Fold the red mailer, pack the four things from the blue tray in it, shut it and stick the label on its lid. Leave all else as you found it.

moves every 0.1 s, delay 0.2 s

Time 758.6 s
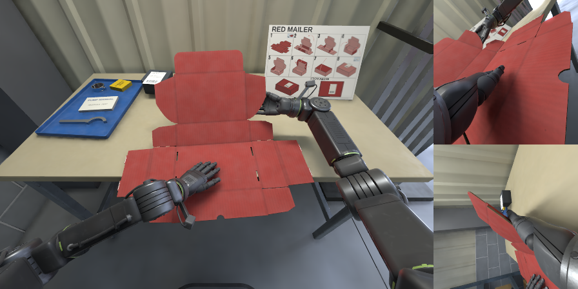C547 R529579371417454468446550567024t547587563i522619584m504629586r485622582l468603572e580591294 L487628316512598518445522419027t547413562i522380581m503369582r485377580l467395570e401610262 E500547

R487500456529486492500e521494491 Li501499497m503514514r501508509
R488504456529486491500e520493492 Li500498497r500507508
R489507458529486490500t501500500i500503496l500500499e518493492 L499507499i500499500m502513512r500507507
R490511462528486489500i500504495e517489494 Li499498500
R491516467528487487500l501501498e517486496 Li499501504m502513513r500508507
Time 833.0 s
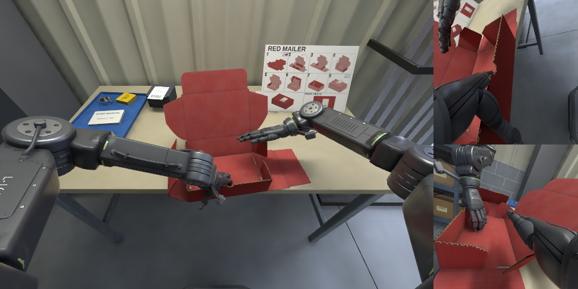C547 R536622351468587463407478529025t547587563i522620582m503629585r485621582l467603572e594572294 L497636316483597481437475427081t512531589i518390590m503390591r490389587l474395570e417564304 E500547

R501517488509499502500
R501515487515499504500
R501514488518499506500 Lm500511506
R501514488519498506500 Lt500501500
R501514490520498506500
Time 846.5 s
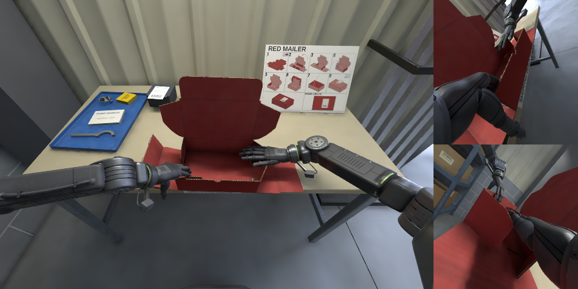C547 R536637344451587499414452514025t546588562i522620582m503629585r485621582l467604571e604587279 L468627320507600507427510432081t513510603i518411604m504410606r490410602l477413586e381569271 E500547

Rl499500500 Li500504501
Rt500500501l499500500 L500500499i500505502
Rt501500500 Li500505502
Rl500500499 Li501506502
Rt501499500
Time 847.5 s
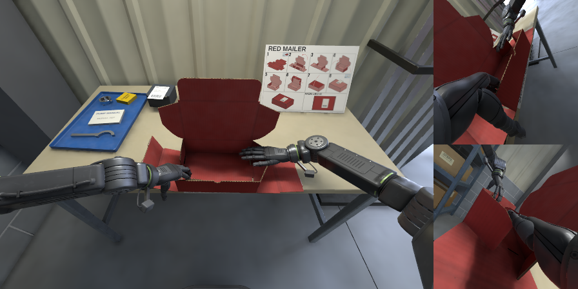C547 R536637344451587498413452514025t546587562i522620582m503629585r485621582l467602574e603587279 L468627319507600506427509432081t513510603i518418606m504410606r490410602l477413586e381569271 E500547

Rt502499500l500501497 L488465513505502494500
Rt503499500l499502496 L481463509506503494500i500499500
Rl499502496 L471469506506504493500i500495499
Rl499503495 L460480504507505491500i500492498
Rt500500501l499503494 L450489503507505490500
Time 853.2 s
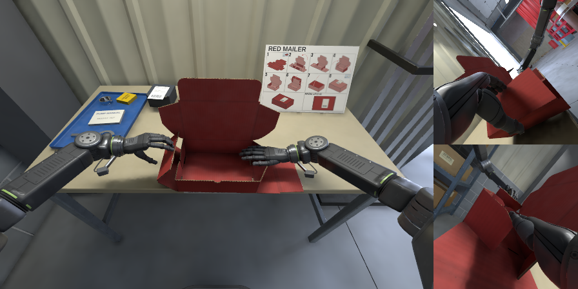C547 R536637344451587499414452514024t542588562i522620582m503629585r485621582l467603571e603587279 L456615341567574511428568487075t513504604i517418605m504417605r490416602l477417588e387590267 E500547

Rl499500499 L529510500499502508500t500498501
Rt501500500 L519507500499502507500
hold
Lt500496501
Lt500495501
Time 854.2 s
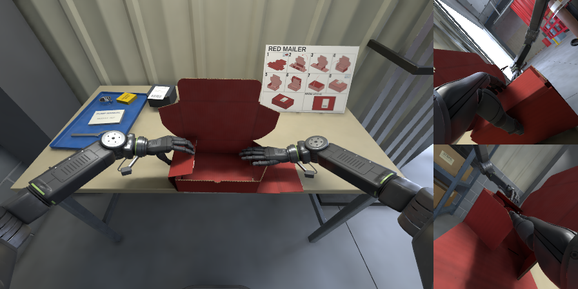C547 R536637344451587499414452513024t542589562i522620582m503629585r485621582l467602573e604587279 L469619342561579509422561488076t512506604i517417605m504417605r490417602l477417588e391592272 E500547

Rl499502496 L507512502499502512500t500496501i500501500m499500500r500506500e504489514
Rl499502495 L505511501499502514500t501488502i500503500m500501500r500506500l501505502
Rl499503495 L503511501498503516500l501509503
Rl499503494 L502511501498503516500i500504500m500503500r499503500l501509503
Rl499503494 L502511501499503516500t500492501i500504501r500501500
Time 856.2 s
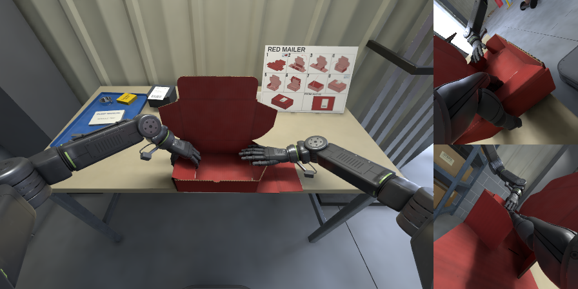C547 R536638345451587498414451513024t542589562i522620582m503629585r485621582l466606566e603587281 L470632344496600502400496500061t514496605i518420605m503425605r489420602l477421590e400578291 E500547

L490510499498500493500m500502500l500505502
R498504499l501497504 L488509499498500492500
Rl501497504 L489507499498500492500
Rl501498502 L492506499499499494500t499497500i500511501r501502501l500501500
L495506498499499496500t499496500i500512501m500503500r501503501
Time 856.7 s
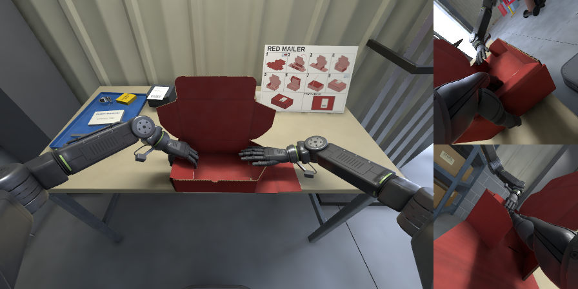C547 R536638344451587498413452514024t542589562i522620582m503629585r485621582l466605570e602587280 L468632343506600501400506501061t514495605i518418604m503424605r489419602l477421590e398580288 E500547

Lt499494500r500502500l500502501
Rt499500500
Lt501494500i500513501m500504500r500502500
Lt501494500i500514501m500505500r500504501
hold
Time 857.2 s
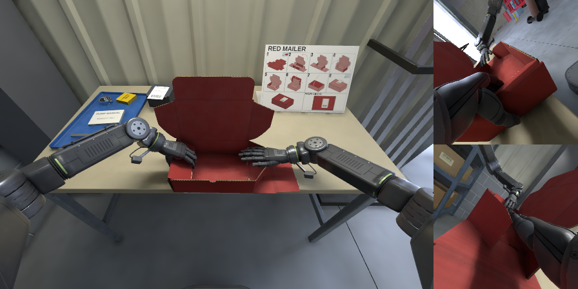C547 R536638344451587497414451514023t541589562i522620582m503629585r485621582l467603572e603588279 L467633343512599500401512501056t513491605i518419604m503425605r489419602l477421590e397582285 E500547

R499498499 Lt501493500i500516501m500506499
R499490498 Lt501492500
R499481498t501500500 L498505499500500502500t501491500i500517501e501497502
R499475497t503500500 Lt501489499
R501473496500500499500t504499500 L499505498500500503500t501488499i499518500m500506499l499503501
R515476490500501494500t504499500 L500505494
R530479484501502488500 L502505489499499502500t501487499i499520500m500507499r501504500
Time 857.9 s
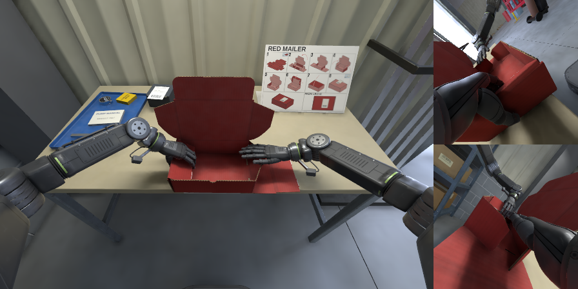C547 R536633343451587497414452514024t542589562i522620582m503629585r485621582l467603572e605585278 L467633343512599500401512501054t514489605i518420605m503426605r489420602l477421590e397581286 E500547

R540481480501502483500 L504505485t501486499l500508503
R542482478501502482500 L505505484499499501500t501484498i500521500r501504500l501508502
R541482478500503481500 L505505484499499501500
R541482478500503481500e520470474 L504505484t501481498i501522500m501507500r500505500l502506502
R540481479501503481500 L505505484499499501500t500480497l502506502
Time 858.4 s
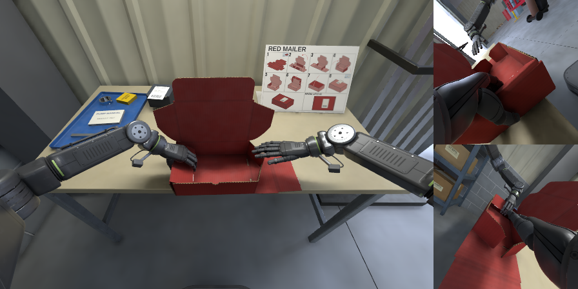C547 R549624337468595500407468516025t546588562i522620582m503629585r485621582l467603572e616574270 L468633339511599500401511500053t514489605i516421604m503427605r489421602l475422591e395581284 E500547

R537482480501502482500 L504505485
R525488486500502488500 L503505489t500478497i501524500m501508499r500505500l502503501
R512494493 Lt500476496
hold
Lt500474495i501526499m501509499r501506500
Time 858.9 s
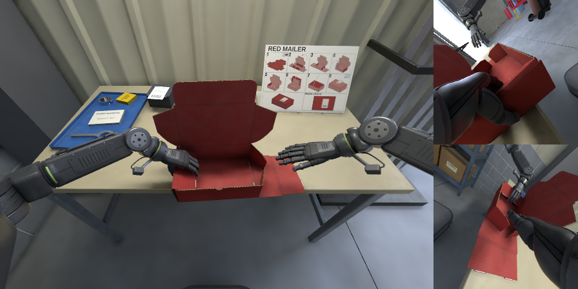C547 R567616328495600503402494520025t546588562i522620582m503629585r485621582l467603572e623563258 L470633334511599501401511498052t514489605i516421604m503427605r489422602l476422591e393581282 E500547

Lt499473495
R500501499500499499500 Lt499472494i501527499l502504501
R505509497499494495500 Lt500471493
R509519495499489491500 Lt500470493i501528498m501510499r500506500l502503501
R508524493498486489500 Lt500469492r500507500l502507502
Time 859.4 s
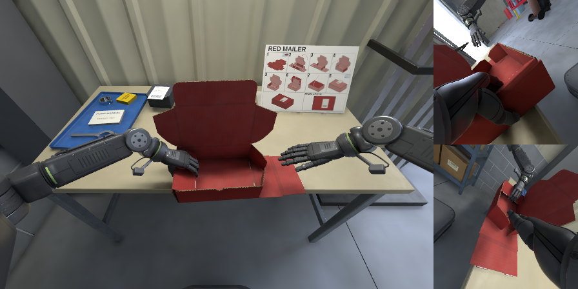C547 R568616327496600502402496521025t546588562i522620582m503629585r485621582l467603572e623562258 L471633334511599501401511498052t514488605i516421604m503428605r489423602l476422591e393581282 E500547

R503525494499487488500
R489522497499488489500 Li501528498l502503501
R476518501500490491500 Lt499469492l502506502
R466509507500492493500
R462500511501494494500e482504532 Ll502504501
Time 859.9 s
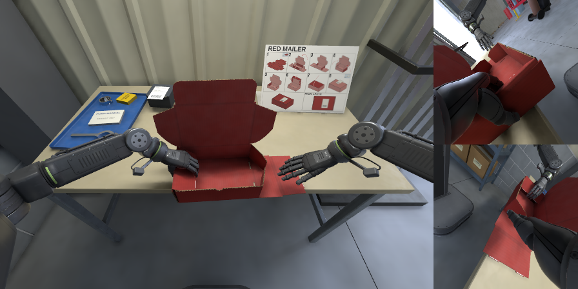C547 R570626325512599501401512502025t546588562i522620582m503629585r485621582l467603572e621565263 L470633334511599501401511498051t514488605i516422604m503428605r488423602l476422591e393581282 E500547

R459494511501495495500e481501532
R459492506500496495500
R463494499499498496500
R468496492497501497500
R474498487495503497500i500501499
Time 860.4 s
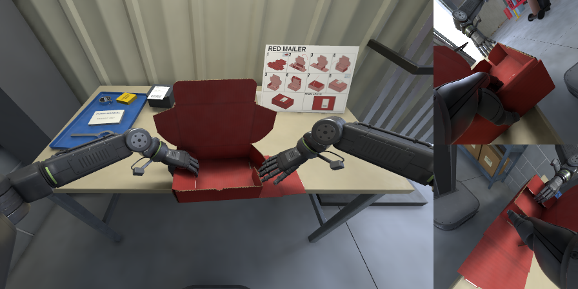C547 R554627329521598503403522492024t546588562i522620582m503629586r485621582l467603572e613567276 L471633333511599501401511498051t514488605i517422604m503428605r488423602l477423591e393580282 E500547

R479499485494504497500
R487499489
R494500493498502500500i501501499
R499500497
R500500499
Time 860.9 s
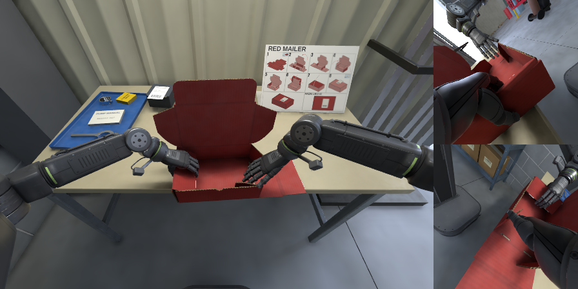C547 R543626324526596496404526494025t546588562i522621582m503629585r485621582l467603572e609568282 L471633333511599501401511498051t514488605i517422604m503428605r488423602l477423591e393580282 E500547

Ri502500499
Lt498469492l501503501
Ri502500498
hold
Ri501499500
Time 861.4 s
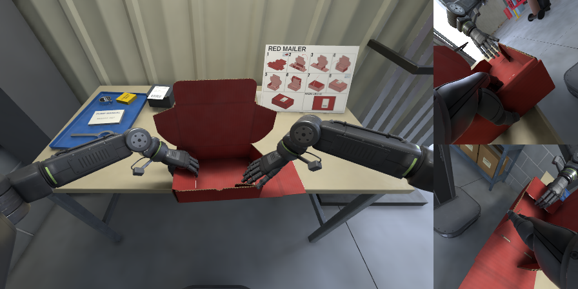C547 R542626324526596495403526495025t546588562i522620581m503629585r485621582l467603572e609568282 L471633333511599501401511498051t514488605i517422604m503428605r488423602l477423591e393580282 E500547

hold
Ri501500500
hold
Ri501500500
Ri501501500
R501500497 Lt497472494i502525499m501508499r501506500l501502501
R502500493500499500500i501500501 Lt496475495i502524499
R501500491 Lt496477496i502523500m501507499
L500504498t496478496i501522500r501505500
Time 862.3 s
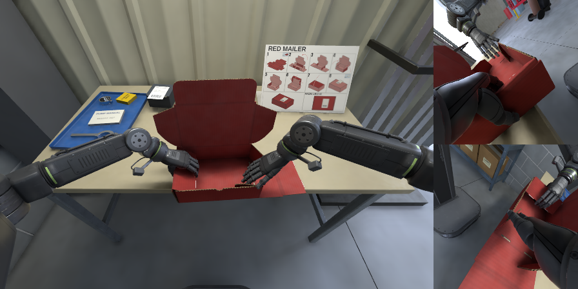C547 R542626324526596495403526495025t546588562i523621581m503629585r485621582l467603572e609568282 L471633333511599501401511498051t514488605i517422604m503428605r488423602l476422591e393580282 E500547

Lt497479496m501507499
Lt497479497
R506495506502498501500 Lt497480497m501507499l500502501
R515488518506495504500
R523480522507496507500
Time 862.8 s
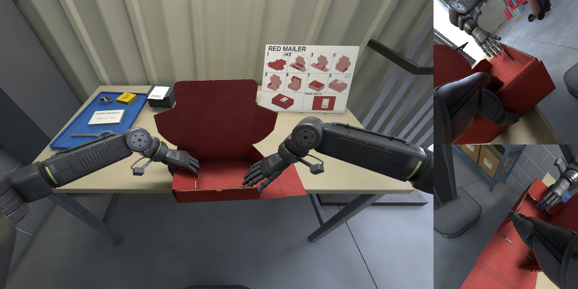C547 R543626322526596495404525494025t546588562i523620581m503629585r485621582l467603572e610568281 L471633333511599500401511498052t513488605i518421605m503428605r489422602l477422591e393581282 E500547

R527475514505502510500
R532476507502508512500i500501500
R537484506501512513500
R542496511501513513500i499500500
R545508517501513513500e510501481
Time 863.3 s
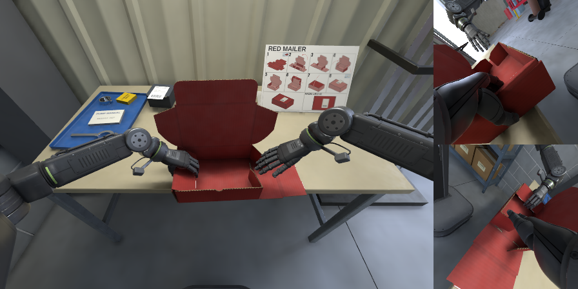C547 R554617329512599502401512498025t546588562i523621581m503629585r485621582l467603572e615566274 L471633333511599500401511498052t513488605i518421605m503427605r489422602l476422591e393581282 E500547

R539520524500511509500e501504497 Lt498481497m500506499r500505500l501502501
R526533531500506502500
R508536530500504496500
R492531521499503493500
R477519507499506491500
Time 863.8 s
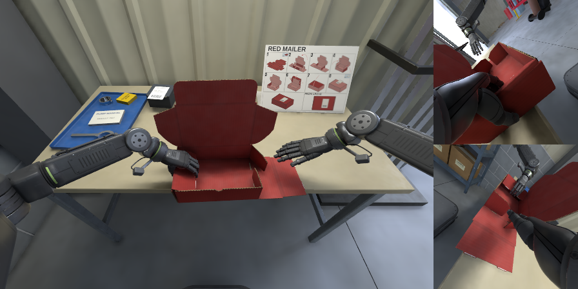C547 R569624339498600501401498513025t546588562i523620581m503629585r485621582l467603572e618567269 L471633334511599500401511498052t513488605i518421605m503427605r489422602l477421590e393581282 E500547

R465507493499510490500
R457498483498515490500
R454493478497519491500
R455492479495523493500
R456494482494526496500
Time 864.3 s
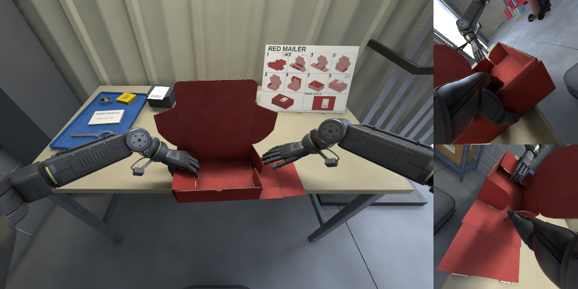C547 R557630339513599497405513528025t546588562i522620582m503629585r485621582l467603572e614569275 L471633333511599500401511498052t513488605i518421605m503427605r489422602l477421590e393581282 E500547

R459496487493528499500e488497517
R461498491493529500500m501500500e486500518
R464500497494529501500
R466501502495527501500
R471502507497523502500
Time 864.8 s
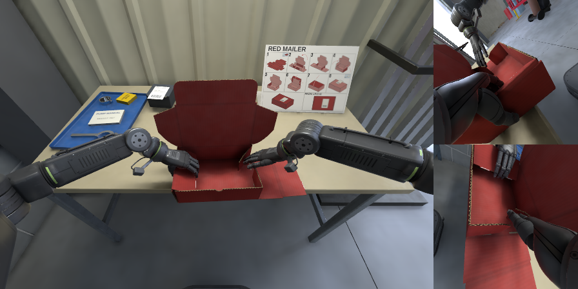C547 R539628332513597481426523563024t546588562i522620582m503628586r485621582l467603572e610568281 L471633333511599500401511498052t513488605i518421605m503427605r489422602l477421590e393581282 E500547

R478503511499518501500m500501499 Lt499481498i500521500r500505500
R486502511500512501500
hold
R498500503
R500500501r500501499
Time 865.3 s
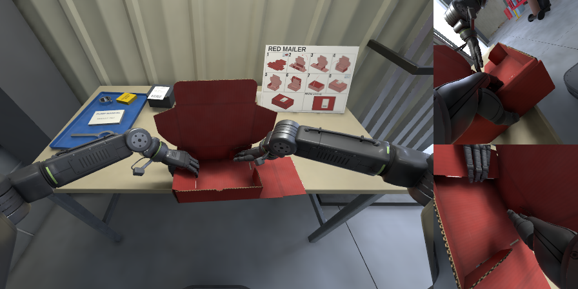C547 R528630335505597474447524581024t546588562i522620582m505628587r485620583l467603572e602571288 L471633333511599500401511498052t513488605i517421604m503427605r489422602l477422590e393581282 E500547

Rm498502497
hold
R503495496499495499500m498503497r500502498
R508485489498488497500m498502498
R513479485499481497500m499502498
R517479486501477497500
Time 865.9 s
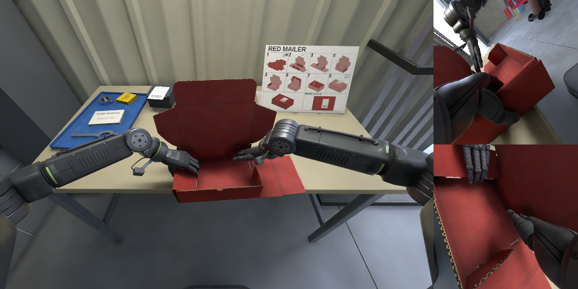C547 R528629335507596474445525580025t546588562i522620582m503629585r486621582l467603572e602571289 L471633333511599500401511498052t514488605i517421604m503427605r488423602l477422590e393581282 E500547

R519481489503475498500
R520482491504475498500
R520484494504476500500
R520486496503478501500
R520489497503480502500m501499501
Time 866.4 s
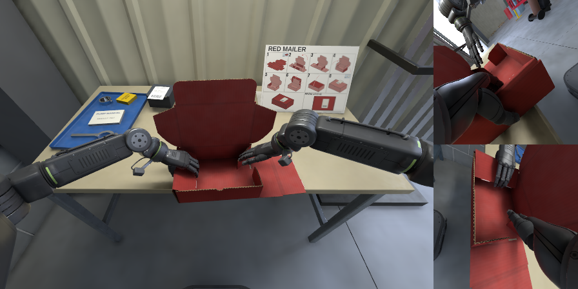C547 R536620330518597483421525556025t546588562i522620582m503630584r486622582l467603572e608566284 L471633333511599501401511498052t514488605i517421604m503427605r488423602l477422590e393581282 E500547

R520489498503481503500
R520489499503482503500 Lt497481498i502522500m502507500l500501500
R518489500503482503500e509494489
R520492494503481504500e510495486
R525498484502480505500e514497478 L500504498499503501500
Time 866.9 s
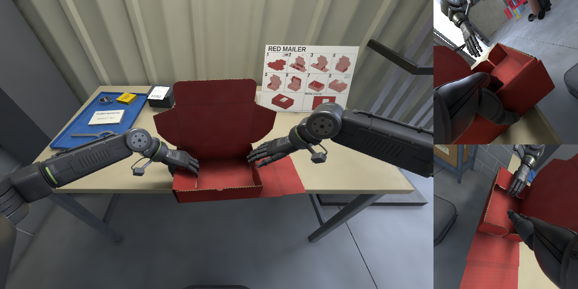C547 R545614330518598494407519530025t546588562i522620582m504629585r486622582l467603572e613563277 L471633333511599501401511498052t514488605i517421604m503427605r488423602l477422591e393581282 E500547

R531504473501481507500
R535509464501485509500 L499504498499504502500
R536515458501491511500 L499504498499504502500
R535522455500497513500 L499504499499505501500
R531529454500502513500 L499504499499505501500
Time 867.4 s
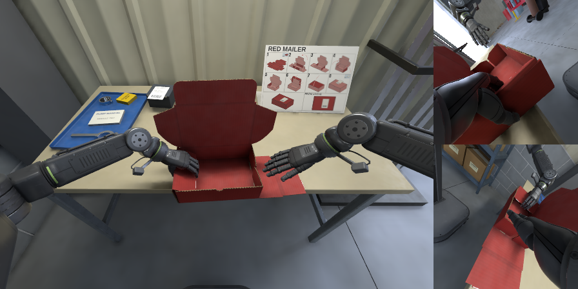C547 R558615320508600502400508503025t546588562i522620582m504629585r486622582l467603572e621562265 L471633333511599500401511500052t514488605i517421604m504427606r488423602l476422591e393581282 E500547

R527536454500505512500
R520532463500505509500 L499504499499504501500
R511520479
hold
hold
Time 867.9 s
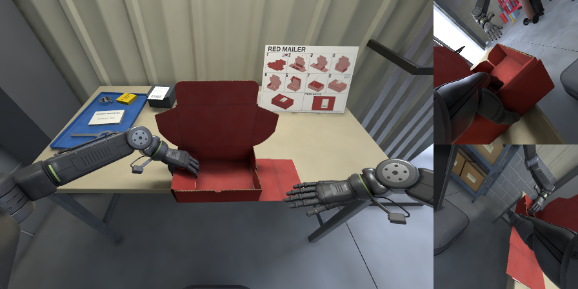C547 R570629301489599503401489507025t546588562i522620582m504629585r486622582l467603572e627558242 L470633334511599500401511504052t514488606i517421604m504427606r488423602l476422591e394581283 E500547

hold
hold
R505519494500502503500
R511540490500503506500
R513554488501505507500
R510556491501506505500
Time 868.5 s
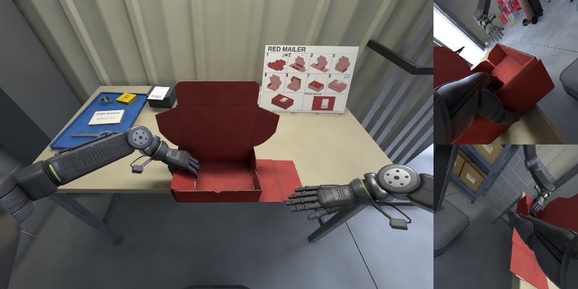C547 R571631300488599503401488507025t546588562i522620582m504629585r486622582l467603572e628558241 L470633334511599500401511505052t514488606i517421604m504427606r488423602l476422591e394581283 E500547

R506556496501507502500
R502552503501507500500
R500535516500506500500
R499514528500505500500e493514522
R501491527501504500500
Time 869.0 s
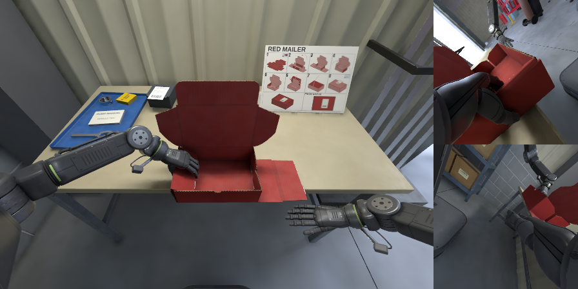C547 R575657298481598505403480517025t546588562i522620582m504629585r486622582l467603572e626567246 L470633334511599500401511505052t514488606i517421604m504427606r488423602l476422591e394581283 E500547

R505476519501504501500
R508468511501504502500
R509465511501504503500
R508468517501504504500
R506470524501503504500r499500500
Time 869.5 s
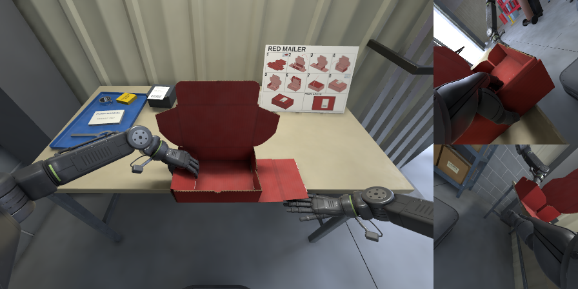C547 R576654307479598506405478523025t546588562i522620582m504629585r486622582l467603572e625567249 L470633334511599500401511505052t514488606i518421604m504427606r488423602l476422591e394581283 E500547

R501470527501502504500 Lt496481497i501521500m500507499r501505500
R495468528501500503500
R491467528501498503500
R488467527501497503500m499501499
R483468524501498503500 Li501522500
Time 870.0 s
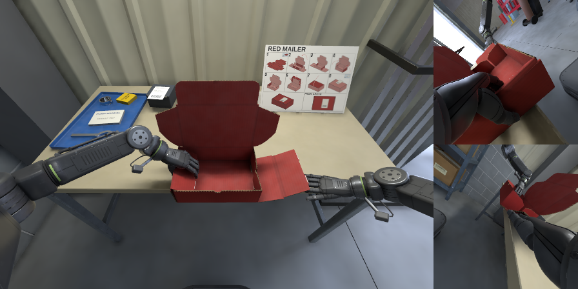C547 R578639318474596509407473527024t546588562i522620582m504628587r485622582l467603572e625565249 L470633334511599500401511505052t514488605i517420604m503427605r489423602l476422591e394581283 E500547

R477469520501498503500m499502497
R473470517502497504500m499503497
R473472515502497504500m499503496
R481480510501498503500m500503497
Rm500503497
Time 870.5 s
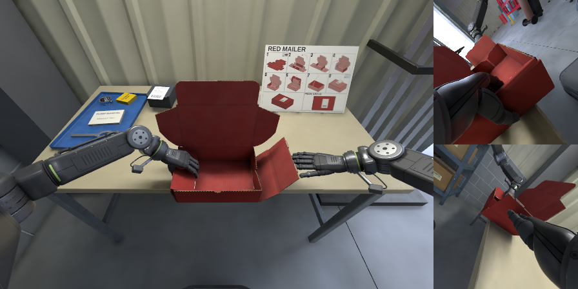C547 R570625328470595509408468522024t546588562i522620582m503627587r485622582l467603572e624565256 L470633334511599500401511505052t514488605i517421604m503427605r489423602l476422591e394581283 E500547

hold
Rm500501498
Rm500503495
Rm500502497
Rt509493504i499496505m500503497
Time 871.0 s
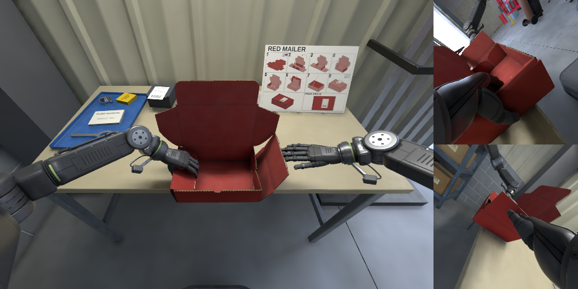C547 R565620331467594509408466520024t546588562i522620582m503627588r485622582l467603572e623565258 L470633334511599500401511505052t514488605i517421604m503427605r489423602l476422591e394581283 E500547

Rt519472517i498489511m500493505r501495505l500500501
Rt512447532i496476519m500481513r503485513l502498503
Rt484428538i496475517m500470515r504480515l505492508
Rt451427525i497483510m500473509r504477514l508487512
Rt454451511i499489505m500482504r502483508l507490509
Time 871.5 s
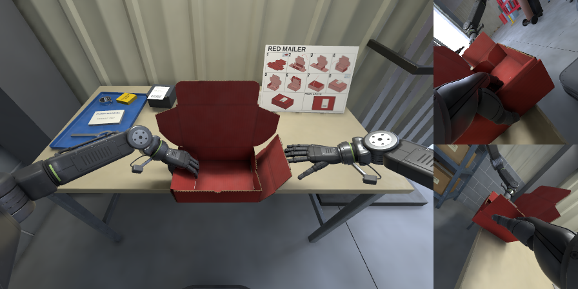C547 R565620331467594509408466520043t564553585i520604596m503613599r487612591l468602574e623565258 L470633334511599500401511505052t514488605i517421604m503427605r489423602l476422591e394581283 E500547

Rt471473499i500495502m500490501r501489505
Rt489490497m500494500l502496503
Rm500496500
R498498500501500501500t498505501i500493501m500496500r500496500l501498501
R490493502502500508500t499508502i500495502m500498501r500492500l501495503
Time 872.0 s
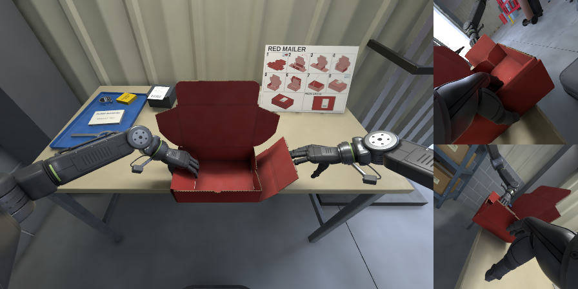C547 R565620331467594509408466520081t514491603i518589604m503587605r490591602l476588586e623565258 L470633334511599500401511505052t514488605i517421604m503427605r489423602l476422591e394581283 E500547

R482486503503499515500t500515503i500492502m500497501l500496502e498503505
R476482504504499519500t500502500i500498500m500498500e497507506
R473481505505498520500e496512505
R468486504504497519500e493521507
R463491502504497517500e490526510
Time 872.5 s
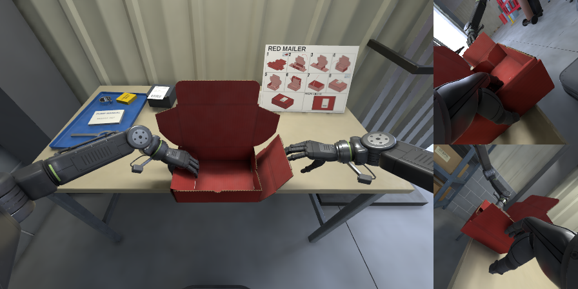C547 R558615332450586512416449518069t513500605i518581606m503581606r490583602l477581589e623566259 L470633334511599500401511505052t514488605i517421604m503427605r489423602l476422591e394581283 E500547

R457497501503496514500m500505499e487531511
R453501500502496511500i500505499m501509499e485533512 Lt501481497i500521500m500506499l500502501
R453508500i501509498m502512499e483532513
R460513500500498500500i501507499m501505500e484527511
R467517499499498493500m500500501e486520511
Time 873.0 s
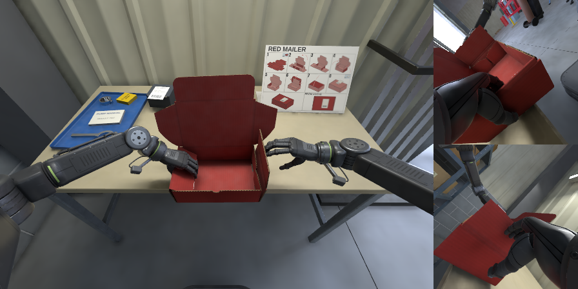C547 R541612333431571513430429511072t513496604i517580606m503582605r490583602l477581589e619577262 L470633334513599499401513506050t513487605i518421605m503428605r489423602l477422591e394582282 E500547

R473519499499498488500e487514512 L500502499500500501500
R483514499499499490500m500498500e492508508
R492507500500500494500i500498500m500499500
Ri499497500
hold
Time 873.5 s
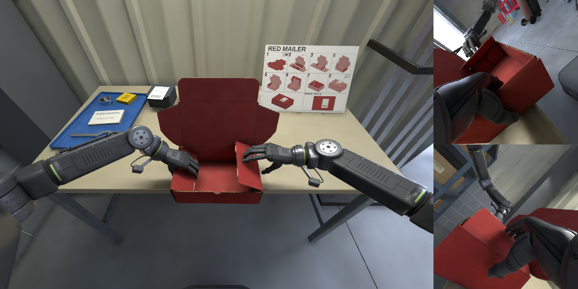C547 R529619333438578510423437510075t513496604i518586605m503583605r490583602l477581589e612586267 L470633333510600500401510506050t513487605i517421605m503428605r489423602l477422591e394581283 E500547

hold
R496500500499498496500t499504500i500496500m500497500r500498500l500497501
R494501500499497492500t499510500i500490500m500491500r500492500l500495502
R492502500498496486500t500506500i500493500m500489500r500489500l500495502
R493503499498496483500t500506500i500493500m500495500r500496500l500496501
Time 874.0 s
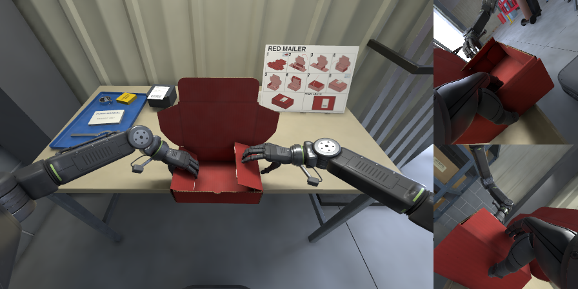C547 R528619333441580509421440509070t513498604i517581605m503581605r490582602l477578590e612586268 L470633333510600500401510506050t513487605i517421605m503428605r489423602l477422591e394581284 E500547

R495503499498497480500t500501500i500495500m500495500r500495500 Lt500481497i500520500
R496504499498497479500t500508500m500498500r500495500l500497500
R497504500498498478500t501509500i500496500l499499499
R497505500498497478500t501509500i500496500m501497500r500496500l499499499
R497506500499497478500t501509500i500495500r500497500l499500498
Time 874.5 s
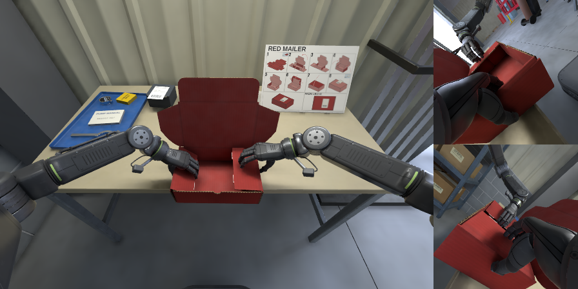C547 R526621333465594504407465506055t512505604i517572605m503575605r490570602l478569593e610579275 L470633333510600500401510506050t513487605i517421605m503428605r489423602l477422591e394581283 E500547

R497507500499497478500t501509500i500495500m500496500r500497500l499500498e487483522
R497508499499498477500t500510499i500494500m500496500r500497500l499499498
R496509499499497478500t500511499i500494500m500496500
R496510499499497480500t500512499i500493500m500495500r500498500l500498500
R497511499500497482500t500509499i500495500m500497500r500498500
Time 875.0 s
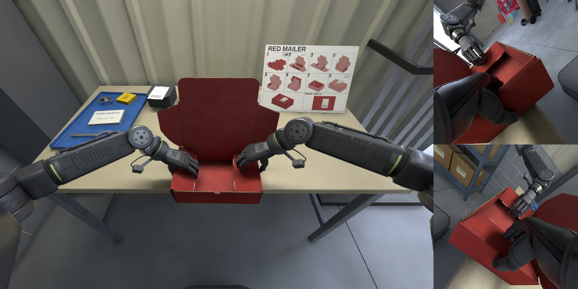C547 R526624333499600501400499503046t513511604i517568605m503571605r490566602l477567592e605572285 L470633333510600500401510506050t513487605i517421605m503428605r489423602l477422591e394581283 E500547

R497511499500498485500t500506500i501499500m500499500
R498510499500499488500t500504500i501502500m500501500
R498507499500499492500t500503500i500503500
Rt500502500
Rm500501500
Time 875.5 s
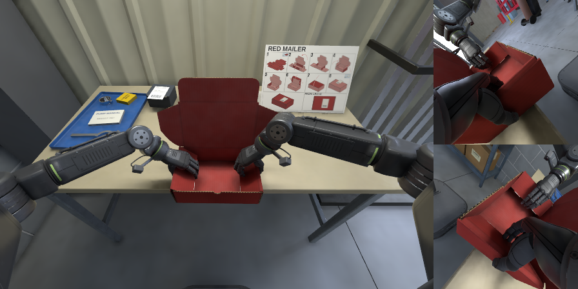C547 R527628333523597501403523500043t513511604i518566605m503568605r490564602l477565592e598569292 L470633333510600500401510506050t513487605i517421605m503428605r489423602l477422591e394581283 E500547

Rt500502500
Ri500501500
R499502499t501507500i500499500
R501504499t502520498i500493500m500496500r500498500
R503507498499500501500t502528495i500488499m500494499r500497499
R503509498499500503500t502527494i500487498m500494499
R502509498500500506500t502526493i500485497m500493499r500496499l500496500
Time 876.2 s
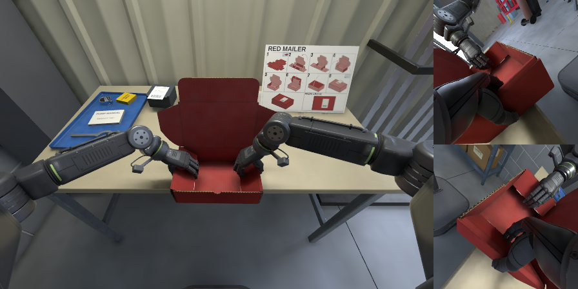C547 R527629333526597502403526500044t513511604i517566605m503568605r490563602l477565592e597569293 L470633333510600500401510506050t513487605i517421605m503428605r489423602l477422591e394581283 E500547

R501509498500500509500t502525492i500486497m500493499l500495500
R501508498500500510500t502526491i500488497m500493499l500494500 L500502499
R501508498500500510500t503527490i500489497m500494499r500498500l500495500
R502508499500499510500t503529489i500488497r500498500
R503508499499499510500t503529489i500487497m500496499r500498500
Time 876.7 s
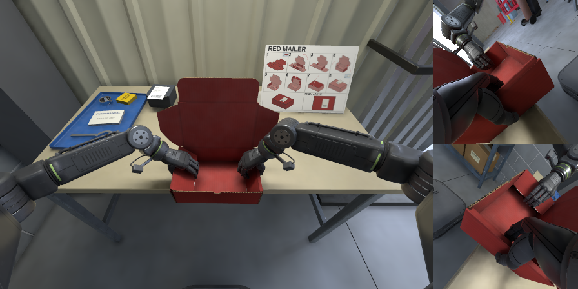C547 R529632333517599502401517500023t513521603i517556604m503557603r490559601l477560592e601571289 L470633333510600500401510506050t513487605i517421605m503428605r489423602l477422591e394581283 E500547

R504508499499500511500t503530488i499486496r500498500
R505508498499500511500m500495499r500497500
R505507498500500511500t503530487i499484495
R505506499500500510500
R505505499500500509500t504530486i500482494m501493498r500496499
